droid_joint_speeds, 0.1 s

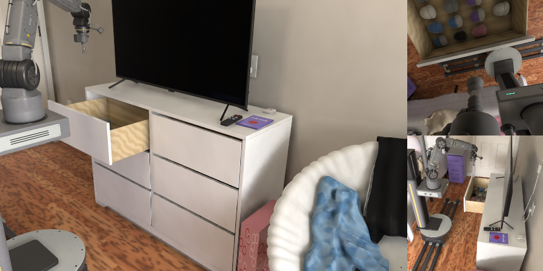R joints -38 18 -12 93 4 70 26, 476 225 497, 0 0 -100, 0 -100 0, 40. Torso joints 470. Camera -475 -1344 747, 72 60 -36, 65 -76 3

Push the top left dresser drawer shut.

[0.00, 0.00, 0.00, 0.00, 0.00, 0.00, 0.00, 0.00, 0.000]
